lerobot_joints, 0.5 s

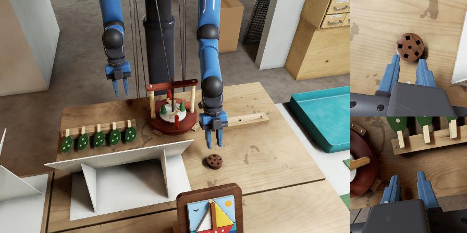R joints -6 -10 125 0 -104 -1, 404 -180 1016, 21 3 -98, 12 -99 0, 29. L joints -7 21 71 -6 -69 14, 650 168 941, 41 5 -91, 11 -99 0, 30. Torso joints 830. Base. Camera 1284 -34 1735, -71 6 -71, 9 100 0
{"right_j1.pos": -6.2, "right_j2.pos": -9.5, "right_j3.pos": 125.2, "right_j4.pos": 0.2, "right_j5.pos": -103.5, "right_j6.pos": -0.8, "right_grip.pos": 31, "left_j1.pos": -6.9, "left_j2.pos": 20.9, "left_j3.pos": 71.5, "left_j4.pos": -5.9, "left_j5.pos": -68.8, "left_j6.pos": 14.4, "left_grip.pos": 31, "t1.pos": 829.9, "forward.pos": 0.0, "left.pos": 0.0, "turn_left.pos": 0.0}

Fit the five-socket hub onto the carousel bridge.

{"right_j1.pos": -6.2, "right_j2.pos": -9.5, "right_j3.pos": 125.3, "right_j4.pos": 0.2, "right_j5.pos": -103.5, "right_j6.pos": -0.8, "right_grip.pos": 31, "left_j1.pos": -6.9, "left_j2.pos": 23.6, "left_j3.pos": 63.2, "left_j4.pos": -6.2, "left_j5.pos": -63.4, "left_j6.pos": 15.1, "left_grip.pos": 84, "t1.pos": 829.8, "forward.pos": -0.1, "left.pos": 0.2, "turn_left.pos": 0.0}
